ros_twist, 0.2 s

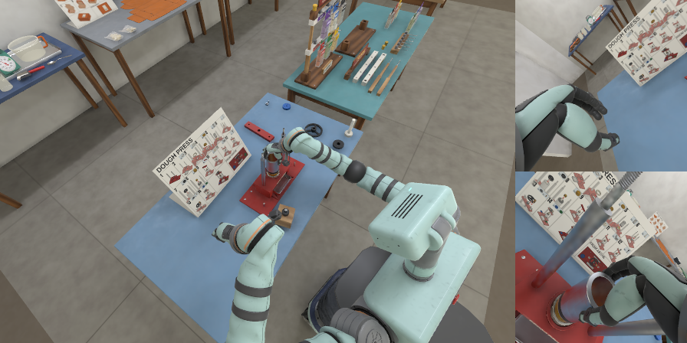R 709 -58 188, 0 0 -100, 98 20 0, 49, tips 13 9 105, 18 70 105, 3 70 105. L 498 310 382, 0 0 -100, -93 -37 0, 33, tips 12 -17 104, 17 -62 105, 4 -62 105. Base. Camera 283 378 1019, 43 -35 -83, -69 -73 -5

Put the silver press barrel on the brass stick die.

right_twist: {linear: {x: 0.000, y: 0.000, z: -0.017}, angular: {x: 0.00, y: 0.00, z: 0.00}}
right_gripper: {position: 0.034}
right_thumb: {thumb_x: 0.000, thumb_y: 0.000, thumb_z: 0.000}
right_index: {index_x: 0.000, index_y: 0.000, index_z: 0.000}
right_middle: {middle_x: 0.000, middle_y: 0.000, middle_z: 0.000}
left_twist: {linear: {x: 0.000, y: 0.000, z: 0.000}, angular: {x: 0.00, y: 0.00, z: 0.00}}
left_gripper: {position: 0.033}
left_thumb: {thumb_x: 0.000, thumb_y: 0.000, thumb_z: 0.000}
left_index: {index_x: 0.000, index_y: 0.000, index_z: 0.000}
left_middle: {middle_x: 0.000, middle_y: 0.000, middle_z: 0.000}
cmd_vel: {linear: {x: 0.000, y: 0.000}, angular: {z: 0.00}}
